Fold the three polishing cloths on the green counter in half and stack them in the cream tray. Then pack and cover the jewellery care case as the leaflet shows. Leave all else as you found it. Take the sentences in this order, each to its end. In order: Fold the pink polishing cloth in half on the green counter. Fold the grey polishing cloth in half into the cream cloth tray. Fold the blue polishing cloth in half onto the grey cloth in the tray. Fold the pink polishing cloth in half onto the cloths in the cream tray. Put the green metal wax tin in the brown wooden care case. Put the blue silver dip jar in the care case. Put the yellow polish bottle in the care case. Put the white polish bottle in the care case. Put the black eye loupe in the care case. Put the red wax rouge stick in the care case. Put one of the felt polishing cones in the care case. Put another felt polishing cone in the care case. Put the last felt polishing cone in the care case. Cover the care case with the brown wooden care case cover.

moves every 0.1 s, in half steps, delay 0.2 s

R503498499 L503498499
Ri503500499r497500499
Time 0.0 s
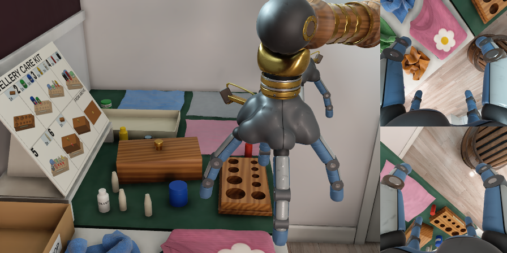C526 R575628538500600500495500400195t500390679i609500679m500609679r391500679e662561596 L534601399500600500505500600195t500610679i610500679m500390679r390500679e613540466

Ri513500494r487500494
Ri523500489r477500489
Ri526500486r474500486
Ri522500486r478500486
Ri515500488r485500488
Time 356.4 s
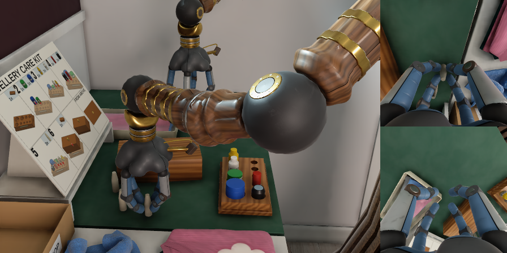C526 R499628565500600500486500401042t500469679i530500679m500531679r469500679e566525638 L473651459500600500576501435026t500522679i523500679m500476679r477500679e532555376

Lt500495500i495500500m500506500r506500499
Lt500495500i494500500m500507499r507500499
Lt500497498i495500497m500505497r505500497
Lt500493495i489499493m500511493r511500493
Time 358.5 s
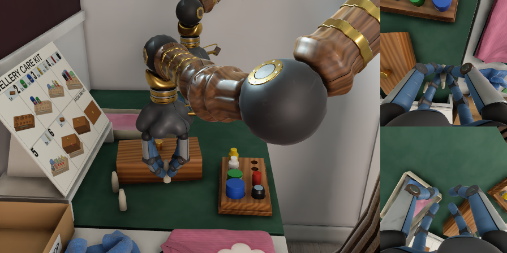C526 R499628565500600500486500401042t500469679i530500679m500531679r469500679e566525638 L487631467500600500574500433012t500515678i516500678m500483679r485500679e530549373

L567498541501504498500
L567500541499504497500
L566498543498504499500
L567498546501504498500e493514535
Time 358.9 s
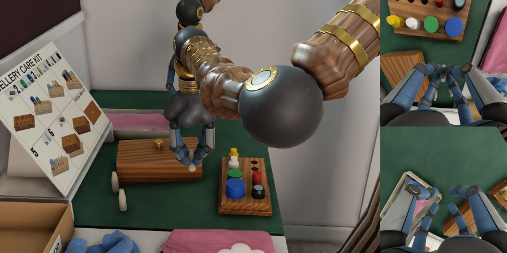C526 R499628565500600500486500401042t500469679i530500679m500531679r469500679e565525638 L502630477500600500572500431012t500515678i516500678m500483679r485500679e531553376

L567500548501506498500
L567500548
L568500546500504500500
L567498546
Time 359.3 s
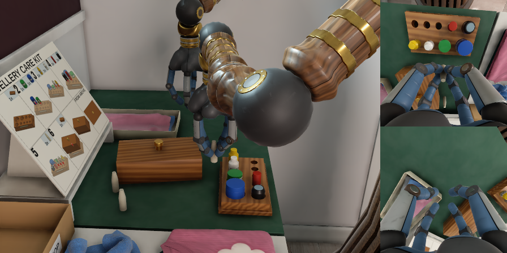C526 R499628565500600500486500401042t500469679i530500679m500531679r469500679e565525638 L516630488500600499570499428012t500515678i516500678m500483679r485500679e529556383

L563500544502504501500
L562500541e497514541
L559500537501502498500
L557502534501502498500
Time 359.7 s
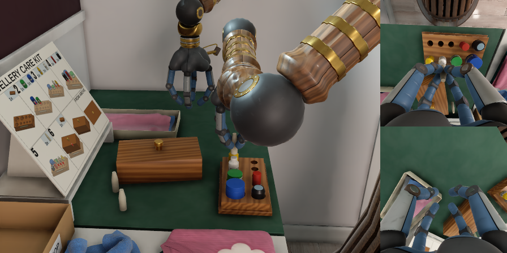C526 R499628565500600500486500401042t500469679i530500679m500531679r469500679e565525638 L530630498500600500568500427012t500515678i516500678m500483679r485500679e529561393

L552510529
L546522524
L531538514
L513546505t500490495i485500492
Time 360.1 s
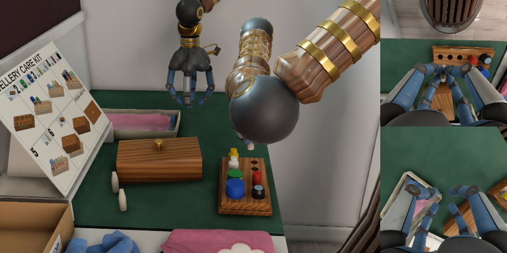C526 R499628565500600500486500401042t500469679i530500679m500531679r469500679e565525638 L542631506501600500567499426012t500515678i516500678m500483679r485500679e530565401

L505538498
L502524496
L501510498
hold
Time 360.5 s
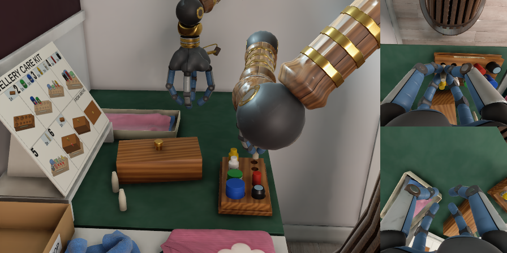C526 R499628565500600500486500401042t500469679i530500679m500531679r469500679e565525638 L545640507501600500567499426012t500515678i517501678m501484679r485500679e533569404

hold
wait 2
L499502497
L498504499
L500504500
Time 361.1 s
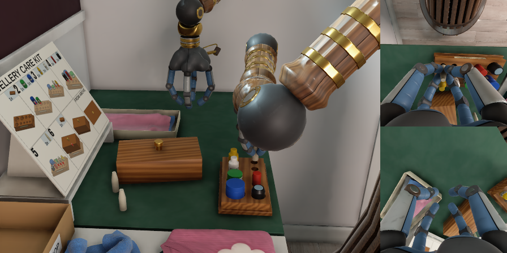C526 R499628565500600500486500401042t500469679i530500679m500531679r469500679e565525638 L545641507501600500567500426012t500515678i517501678m501484679r485500679e533569404

L503506499
L503506499
L501506498e494496503
L502506496
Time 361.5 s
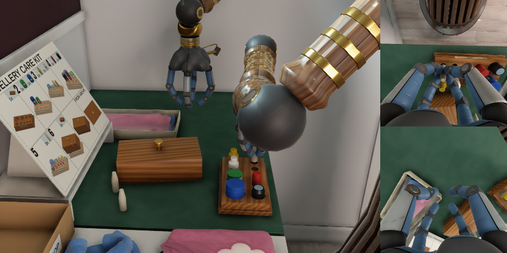C526 R499628565500600500486500401042t500469679i530500679m500531679r469500679e565525638 L544642507501600500567500426012t500515678i517501678m501484679r485500679e534570404

L502506496
L501506498
L501506498
L503506499
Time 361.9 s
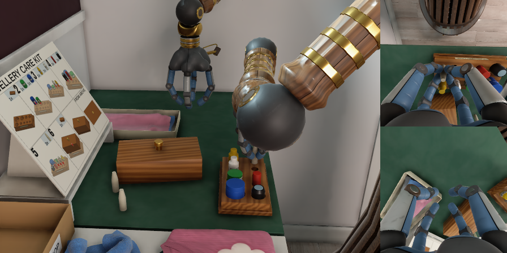C526 R499628565500600500486500401042t500469679i530500679m500531679r469500679e565525638 L544644507501600500567500426012t500515678i517501678m501484679r485500679e533569404

L503506499
L501506498
L502506496
L504506497
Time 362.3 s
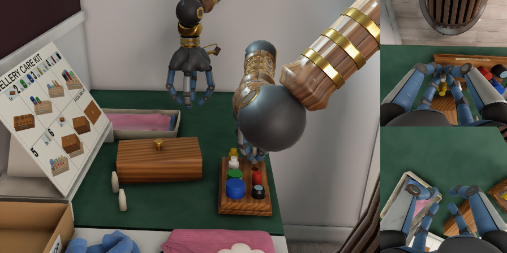C526 R499628565500600500486500401042t500469679i530500679m500531679r469500679e565525638 L544645507501600500567500426012t500515678i517501678m501484679r485500679e534570404

L503506499
L501506498
L502506496t500490494m499516491r516501491
hold
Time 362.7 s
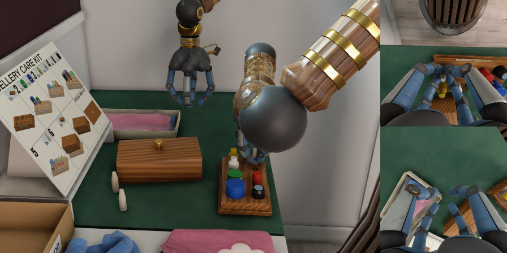C526 R499628565500600500486500401042t500469679i530500679m500531679r469500679e565525638 L544647507501600500567500426012t500515678i517501678m501484679r485500679e534570404

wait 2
Lt500495497i492500496m500508496r508500496
L501500498t500500501i499500500m500501500r501500500
Lt500501500i501500500m500499500r499500500
Lt500501500i502500500m500498500r498500500
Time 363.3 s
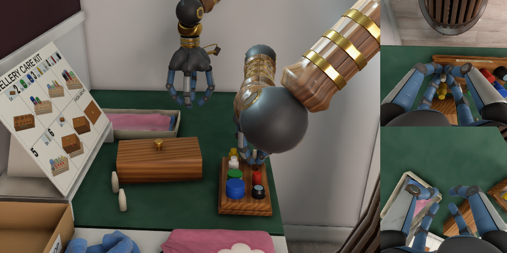C526 R499628565500600500486500401042t500469679i530500679m500531679r469500679e565525638 L544648507501600500567500426012t500516678i517501678m500483679r484500679e534570404

Lt500502499i502500499m500498499r498500499
Lt500503499i503500499m500497499r497500499
Lt500507500i507499500m500494500r493500500
L503498499i505499500
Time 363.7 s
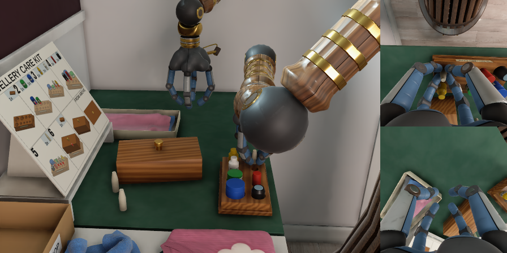C526 R499628565500600500486500401042t500469679i530500679m500531679r469500679e565525638 L544648507501600500567500426017t500518678i519501678m500481679r482500679e534570404

Li503499501
hold
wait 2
L501490498
L501476498
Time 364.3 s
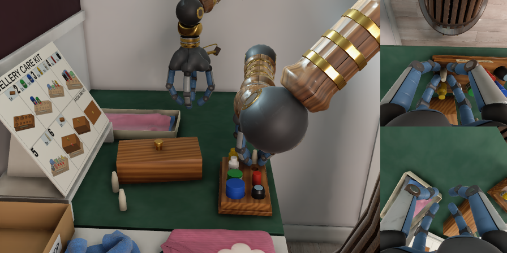C526 R499628565500600500486500401042t500469679i530500679m500531679r469500679e565525638 L544648507501600500567500426029t500525679i524500679m500476679r476500679e534571404

L504458497
L502446496
L497450496
L490462493
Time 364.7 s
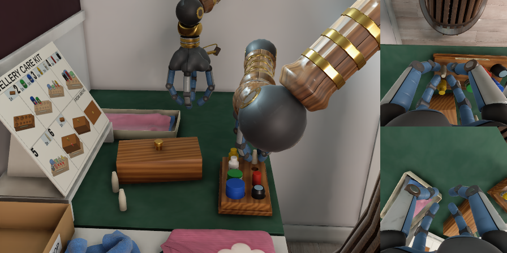C526 R499628565500600500486500401042t500469679i530500679m500531679r469500679e565525638 L544643507501600500567500426029t500525679i524500679m500476679r476500679e534570404

L471474483499500502500e482476486
L449482472
L433488461
L424490456
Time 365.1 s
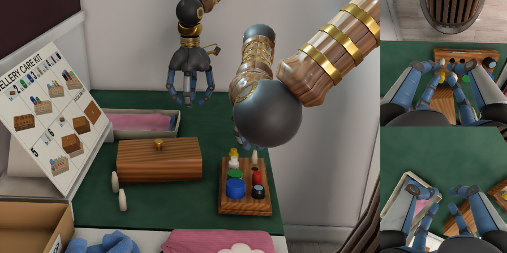C526 R499628565500600500486500401042t500469679i530500679m500531679r469500679e565525638 L541634506500600500567500426029t500525679i524500679m500476679r476500679e531566402

L422492455
L426496460
L430498462e488472471
L432498462
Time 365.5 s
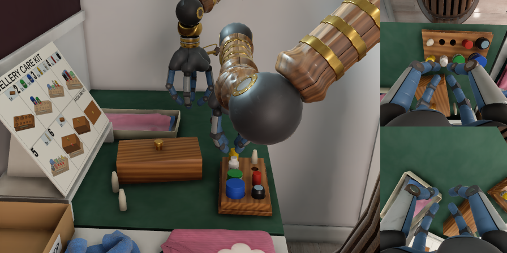C526 R499628564500600500486500401042t500469679i530500679m500531679r469500679e565525638 L525632497500600500567500426029t500525679i524500679m500476679r476500679e529561393

L432498462
L428498461
L428498461
L429498459e490476484
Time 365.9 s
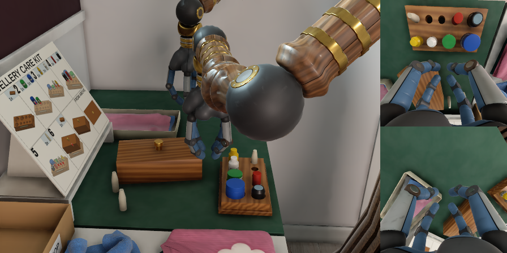C526 R499628565500600500486500401042t500469679i530500679m500531679r469500679e565525638 L509632489500600500567500426029t500525679i524500679m500476679r476500679e527555386

L427500458e489474486
L428500461
L429500463
L432500465
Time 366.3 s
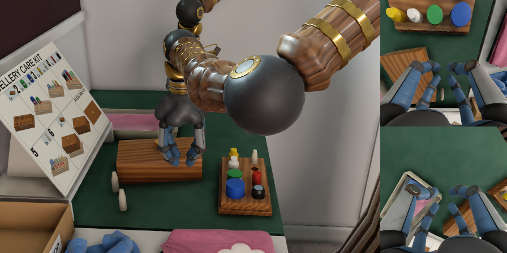C526 R499628565500600500486500401042t500469679i530500679m500531679r469500679e565525638 L492632480500600500567500426029t500525679i524500679m500476679r476500679e526550382

L434502466
L436502467e487482504
L439502471e485482508
L442502472e486486511
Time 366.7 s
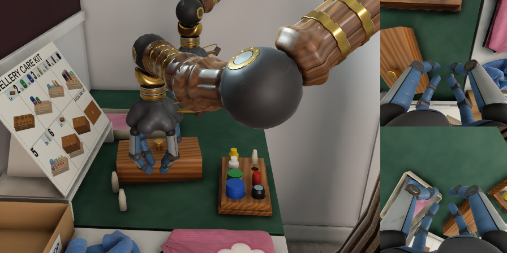C526 R499628565500600500486500401042t500469679i530500679m500531679r469500679e566525638 L477633473500600500567500426029t500525679i524500679m500476679r476500679e524548381

L448504478
L453504482
L464516486
L475526492
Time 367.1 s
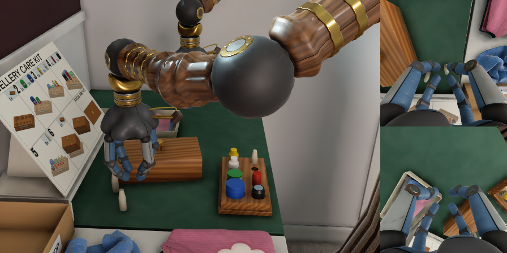C526 R499628565500600500486500401042t500469679i530500679m500531679r469500679e566525638 L463634467500600500567500426029t500525679i524500679m500476679r476500679e522544382

L485526494
L491520495
hold
L501502498
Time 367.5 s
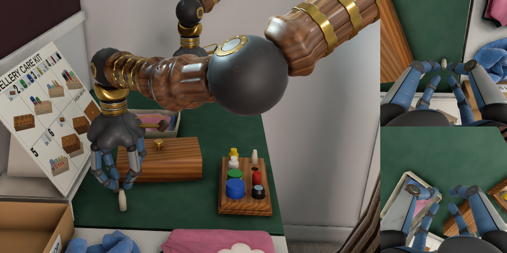C526 R499628565500600500486500401042t500469679i530500679m500531679r469500679e566525638 L457638465500600500567500426029t500525679i524500679m500476679r476500679e521545386

hold
hold
L503500499
L503504499
L503508499
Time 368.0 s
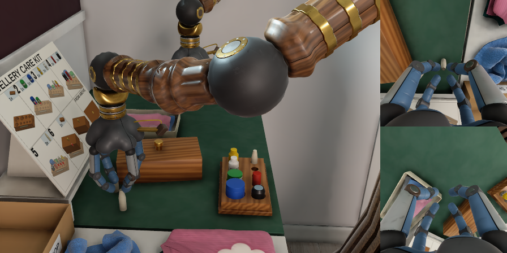C526 R499628565500600500486500401042t500469679i530500679m500531679r469500679e566525638 L456640465500600500567500426029t500525679i524500679m500476679r476500679e521546386

L504512497
L504516497
L504516497
L503516499e497502510
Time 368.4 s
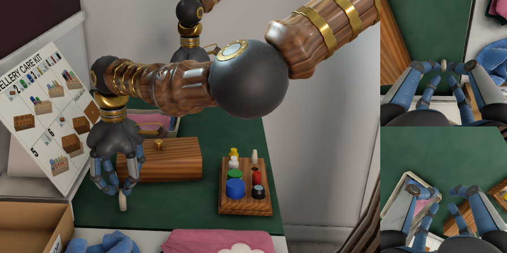C526 R499628565500600500486500401042t500469679i530500679m500531679r469500679e566525638 L456643465500600500567500426029t500525679i524500679m500476679r476500679e521547387

L502518496e497500510
L502518496
L501516498
L504514497
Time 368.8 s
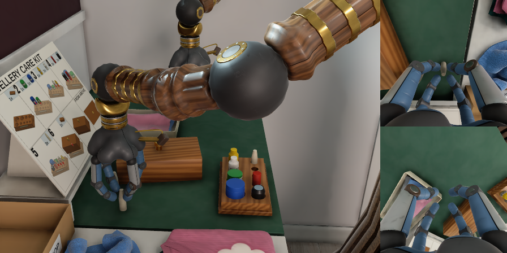C526 R499628565500600500486500401042t500469679i530500679m500531679r469500679e566525638 L456647465500600500567500426029t500525679i524500679m500476679r476500679e521548388

L504514497
L504510497
L503504499
L501500498
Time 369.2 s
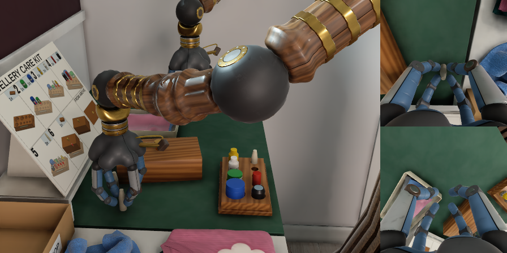C526 R499628565500600500486500401042t500469679i530500679m500531679r469500679e566525638 L456651465500600500567500426029t500525679i524500679m500476679r476500679e522549389

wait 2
Lt500498500i497500500m500503500r503500500
Lt500495500i495500500m500505500r505500500
Li495500500r505500500
Lt500495500i494500500m500506500r506500500
